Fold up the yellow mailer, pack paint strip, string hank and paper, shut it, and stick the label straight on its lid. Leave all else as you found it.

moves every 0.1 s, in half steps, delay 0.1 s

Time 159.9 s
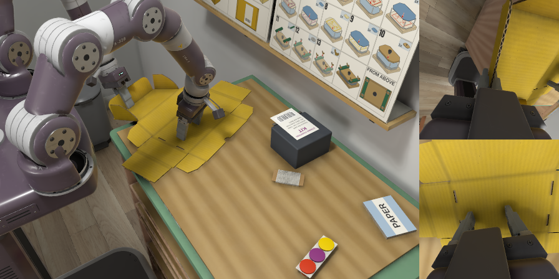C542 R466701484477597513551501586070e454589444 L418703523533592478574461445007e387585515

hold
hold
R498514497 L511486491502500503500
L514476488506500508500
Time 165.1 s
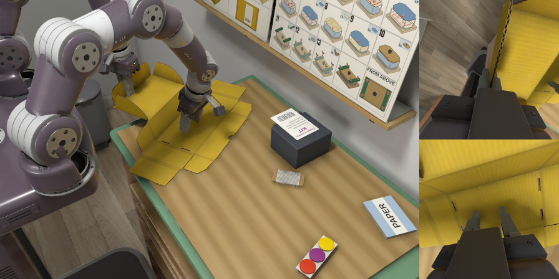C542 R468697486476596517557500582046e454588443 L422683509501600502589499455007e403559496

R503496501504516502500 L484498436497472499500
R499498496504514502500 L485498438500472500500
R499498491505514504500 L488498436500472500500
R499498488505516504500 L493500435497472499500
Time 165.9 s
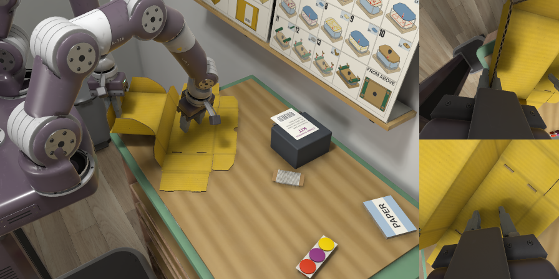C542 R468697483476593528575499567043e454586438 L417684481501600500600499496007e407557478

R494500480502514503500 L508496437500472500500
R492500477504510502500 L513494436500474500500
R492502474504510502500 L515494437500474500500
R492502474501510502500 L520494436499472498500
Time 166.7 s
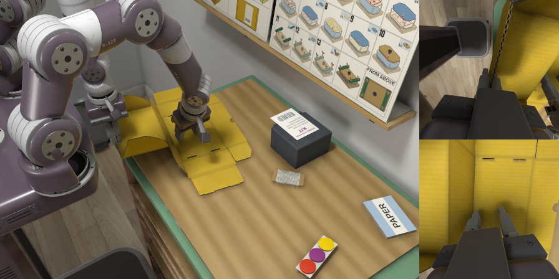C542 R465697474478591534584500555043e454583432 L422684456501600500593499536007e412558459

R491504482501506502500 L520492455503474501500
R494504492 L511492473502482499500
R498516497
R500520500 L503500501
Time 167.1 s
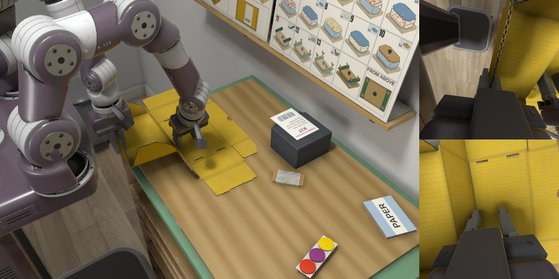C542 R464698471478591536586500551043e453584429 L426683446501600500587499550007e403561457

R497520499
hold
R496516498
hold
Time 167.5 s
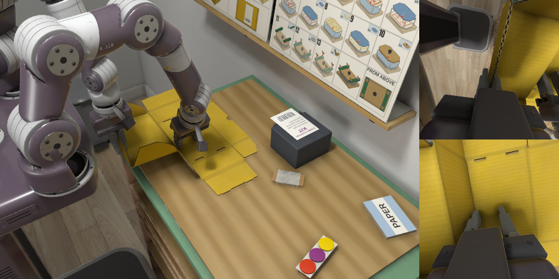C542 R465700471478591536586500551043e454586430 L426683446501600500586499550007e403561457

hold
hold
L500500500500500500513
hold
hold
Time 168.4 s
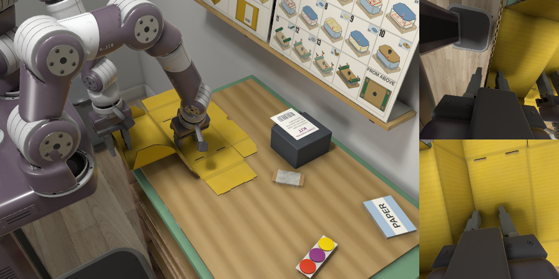C542 R465700471478591536586500551043e454586429 L426683446501600500586499550040e403561457

hold
L500496500
L500474500
L500448500
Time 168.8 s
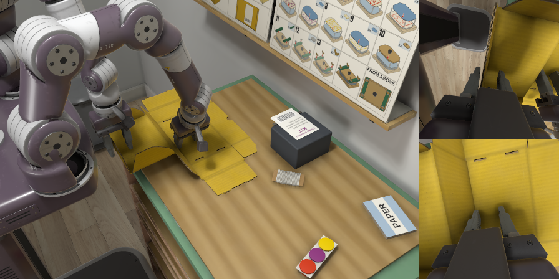C542 R465700471478591536586500551043e454586429 L426682446501600500586499550040e401560457

L499430506
L497426514500506500497
L497446528500530500500
L495474542501554502500
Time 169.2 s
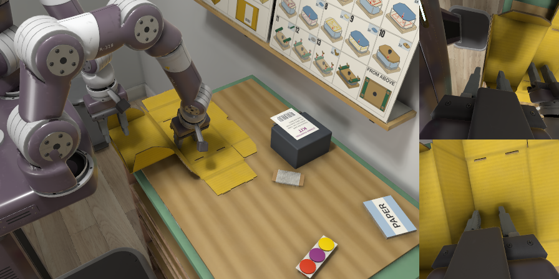C542 R465700471478591536586500551043e454586429 L426668448502600499589498546037e390551463

L492488553501566502500
L490494557501568502496
L490494557503568501500
L493494558503568501500
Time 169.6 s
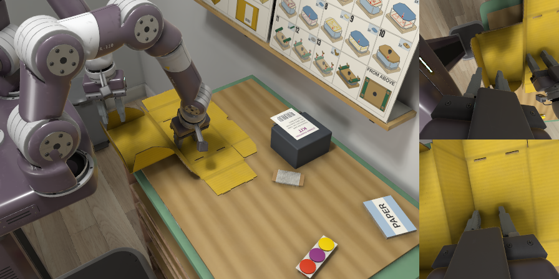C542 R465700471478591536586500551043e454586429 L424665460501600499600499499033e387549469

L497496557503568501500
L502500557500568500493
L510502558500568500500
L518506563503568501495
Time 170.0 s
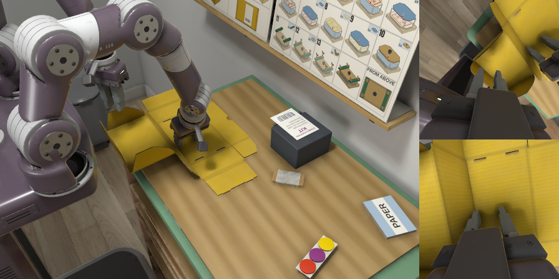C542 R465700471478591536586500551043e454586429 L424665470502600499590498456026e386549473

L529510565503568501500
L535512563503566501495
L539512563503566501500
L539514563502568499495
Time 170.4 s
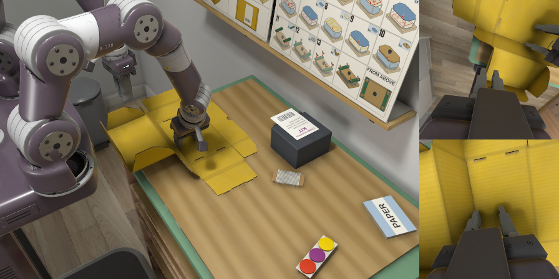C542 R465700471478591536586500551043e454586429 L429666484501600499557499418016e391551479

L541516562502568499500
L545516557503568498500
L560520554503568498500
L573524552503568501496
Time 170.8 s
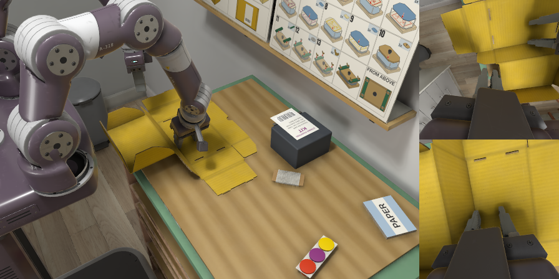C542 R465700471478591536586500551043e454586429 L438669497501600499510499400011e399555486

L586528546503568501500
L594532540502568499495
L598532535502568499500
L600532527502566496500
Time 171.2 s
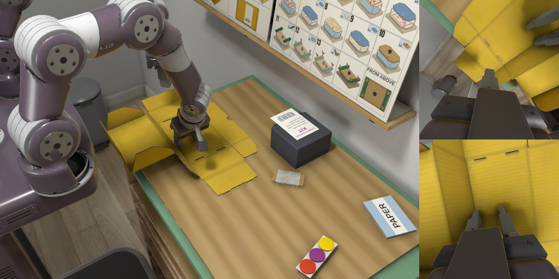C542 R465700471478591536586500551043e454586429 L456675507501600500460500409000e413565492

L603534513506554494500
L605536499508540490500
L605536488509534489500
L602536480510530486500
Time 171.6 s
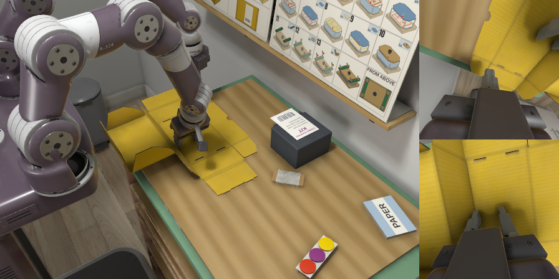C542 R465700471478591536586500551043e454586429 L480683510504600503425505434000e428584493

L592546479508526487500
L574554482507522488500
L543556488504512492500
L517552496
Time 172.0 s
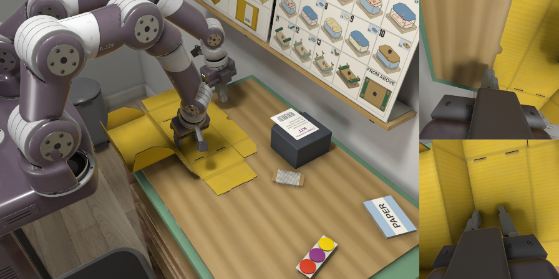C542 R465700471478591536586500551043e454586429 L497692507512599507415513449000e435595491

L503540498
L499526498
L492512496499500503500
L487502492496500505500
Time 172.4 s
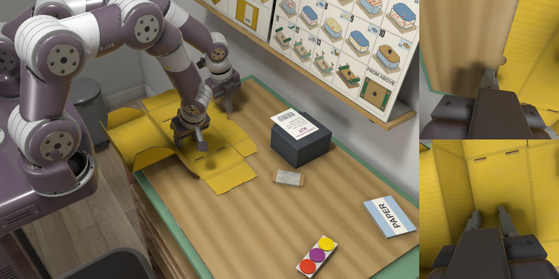C542 R465700471478591536586500551043e454586429 L499701506513599507415515450000e437603491

L483502489494500509500
L483502489494500509500
L488502493
L488502493
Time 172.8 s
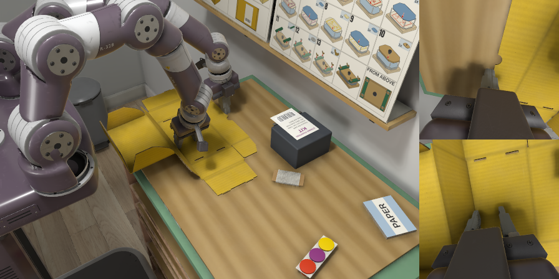C542 R465700471478591536586501551043e454586429 L497701505509599505414510450000e437603491

hold
hold
L490496492
L491492489
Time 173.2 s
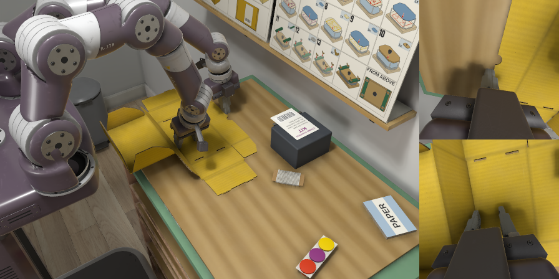C542 R465700471478591536586501551043e454585429 L497701505509599505414510450000e437602491

L491486489499500503500
L488482489500500500500
L484478487
L483476485498500504500
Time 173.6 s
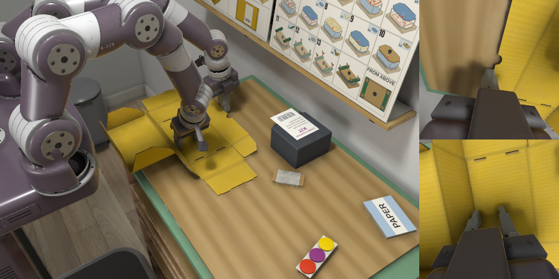C542 R465700471478591536586500551043e454585429 L497697505511599506414512450000e435598490

L479470483
L472468480497500507500
L463472474496500508500
L456478470494500509500
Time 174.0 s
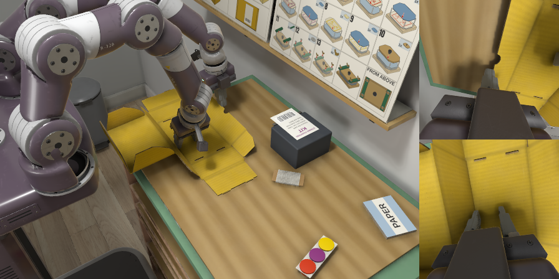C542 R465700471478591536586500551043e454585429 L494691503510599506414512450000e434592489

L447490463492500513500
L439506459489500517500
L438526457489500519500
L445536465489500519500
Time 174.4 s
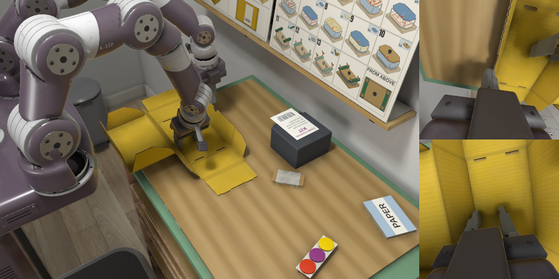C542 R465700471478591536586500551043e454586429 L483687496502600501414503450000e430585487

L456532474489500517500
L468532481492500513500
L481522489
hold
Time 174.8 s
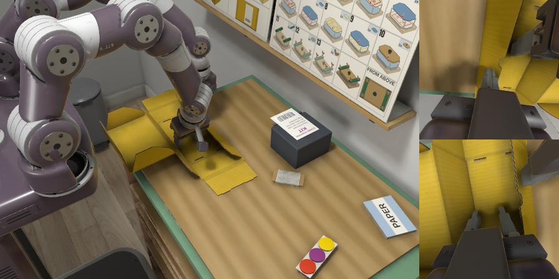C542 R465700471478591536586500551043e454586429 L476692492493600496414492450000e431587486

hold
hold
hold
hold
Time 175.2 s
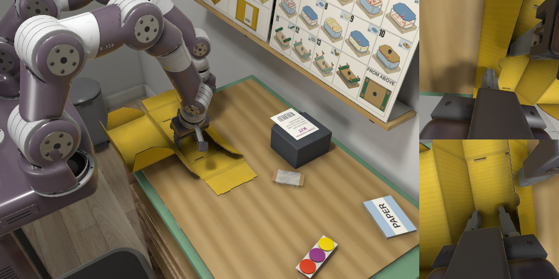C542 R465700471478591536586500551043e454586429 L475693492493600495414492450000e431587486

hold
L496504498
L504492502502500499500
L513478508502500496500
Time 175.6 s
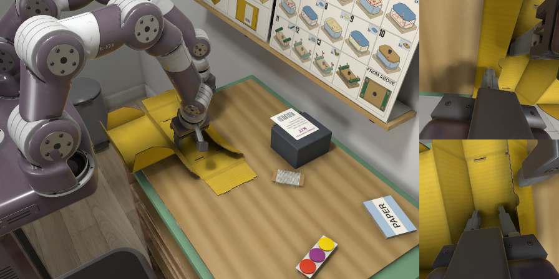C542 R465700471478591536586500551043e454586429 L475693492493600495414491450000e431587486

L523464513505500489500
L531456518507500486500
L528460517508500487500
L523470513506500491500
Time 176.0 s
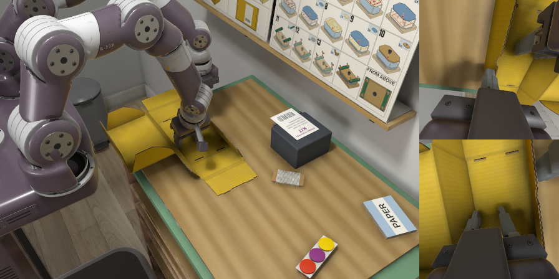C542 R465700471478591536586500551043e454586429 L480686495500600499413499450000e429583486

L512484507504500495500
hold
hold
hold
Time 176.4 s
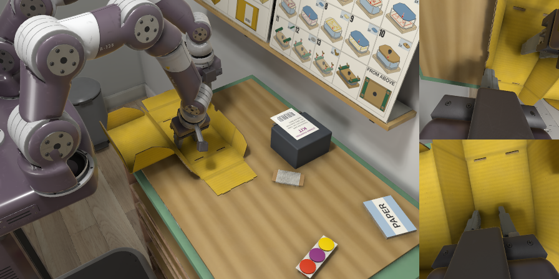C542 R465700471478591536586500551043e454586429 L483682497504600502414505450000e428581486

hold
hold
R497500499499500498505 L493500526
R504488502499500498529 L487500557498500501500
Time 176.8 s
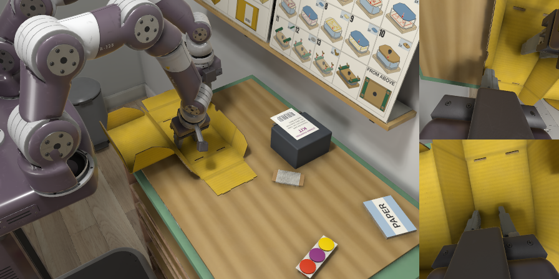C542 R465700471478591536586500551043e454585429 L483682497504600502414505450000e428581487

R518486509 L478498582
R529492514500500500520 L472496598499500503500
R532498515 L472500605499500503500
R529500512 L473510600499500503500
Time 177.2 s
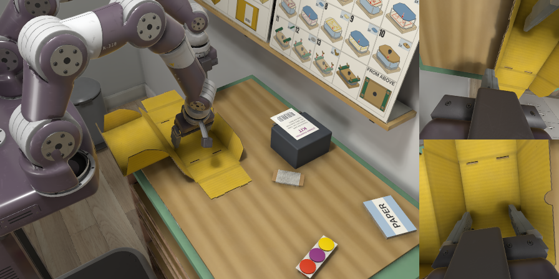C542 R469698473478591536586500551092e455585430 L479682513503600501414503450000e426581496

R519506507 L480540571
R506512501 L487568538
R499518498 L488576511
R496522498 L483566497
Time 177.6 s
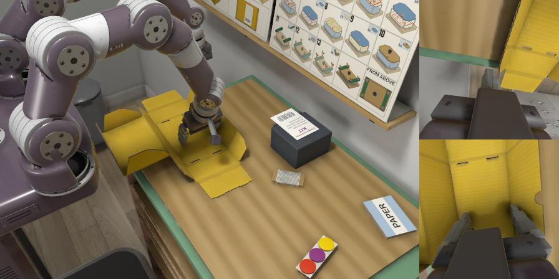C542 R473699475479591536586500551092e458587431 L475690529502600500413501450000e426589506

R495520496 L471540481500500500500
L449522467
L443512454
L450504447
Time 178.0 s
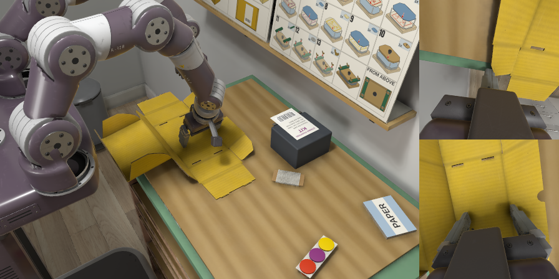C542 R474700474478591536585500552091e458588431 L471698528503600501414503449000e426590506

L466496434
L475494420
L488496407
L500500403
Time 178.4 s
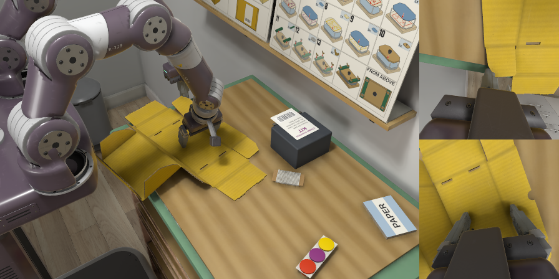C542 R473700474479591535586500551092e458588431 L464696519503600502414504450000e424584501

L519514410
R503500498502500499500 L507496503501500497500
hold
hold
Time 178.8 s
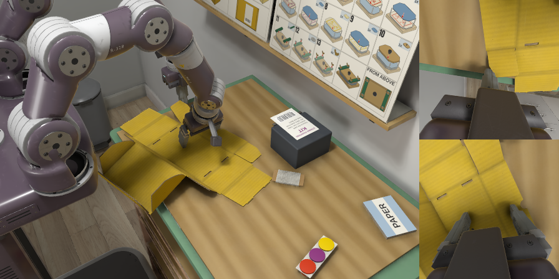C542 R474700474478591534585501552092e459588431 L465694512503600502414504450000e423581497

hold
hold
hold
hold
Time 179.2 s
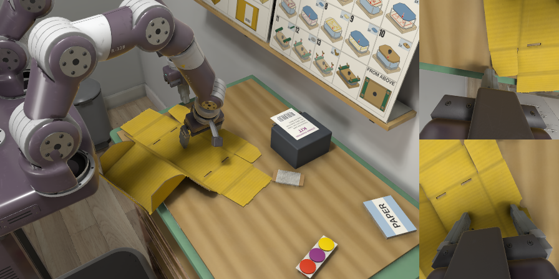C542 R474700474479591535586500552092e459588431 L466694512504600502414504450000e423581497

hold
hold
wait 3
L501480509
L505458518
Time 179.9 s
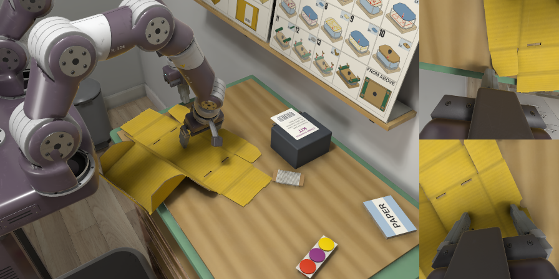C542 R474700474479591535586500552092e458587431 L466692513504600502414504450000e423580497

L514444507e493468497
R496498498500500500495 L527440487500498500500
R496488493500498500500 L548454463500486500500
R492478481501494502484 L561476444500474500500
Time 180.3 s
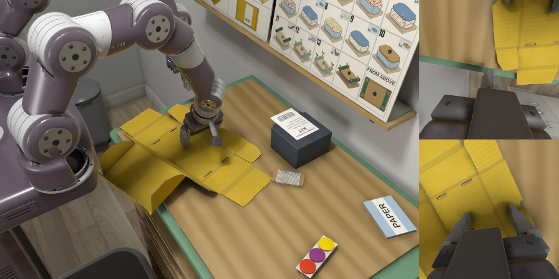C542 R474700474479591534585500552087e459587431 L470681513504600502415504448000e422575496

R489482462501486502500 L566488434500470500500
R483496446500478500484 L566494437501470497500
R482504440500474500500 L554498447501476497500
R482504440501474502489 L538498463499482498500
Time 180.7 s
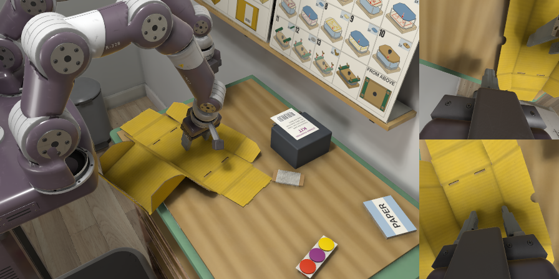C542 R471698463473591532577500564055e459584425 L486679498503600504429505430000e429580486

R480502446501476502500 L520498479499490498500
R482506455500480500500
R491510475
R496514491
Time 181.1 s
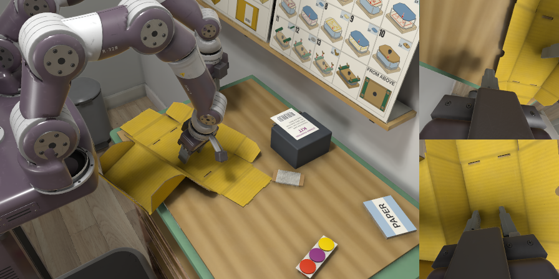C542 R468699454469591529567500574044e460584421 L489679495504600503432505426000e430582485

R497516499
R498514501
R498514501
hold
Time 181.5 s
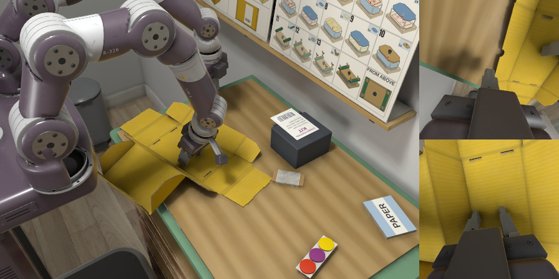C542 R468700453469591528567500574045e461585421 L488679495504600503432505426000e430582485

hold
R498514501
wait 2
L501498502
L499498503
L499498503
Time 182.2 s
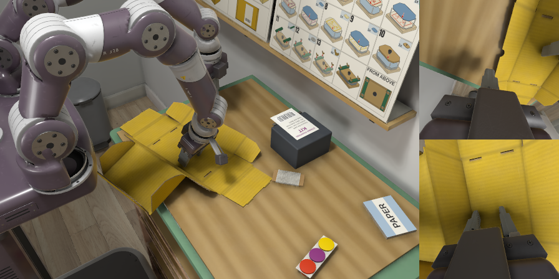C542 R468700453468591528567501574045e461585422 L488679495504600503432505427000e430582485

hold
hold
hold
L499526498
L499552498
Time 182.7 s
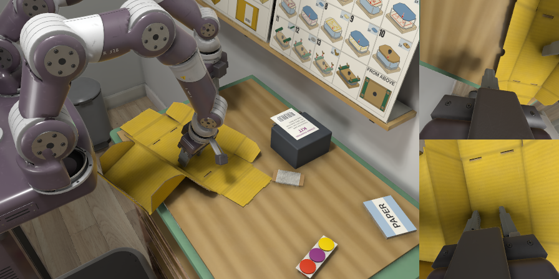C542 R468700453468591528567501574045e461585422 L488679496504600503432505427000e430582485

L499568498
L499570498500498500500
L499556498
L498538497
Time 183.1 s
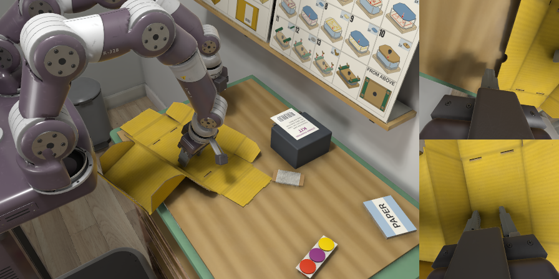C542 R468700453468591528567501574045e461585422 L488694495503600503433504426000e435593486

L496520493
L491504489
L489496488
L489494488
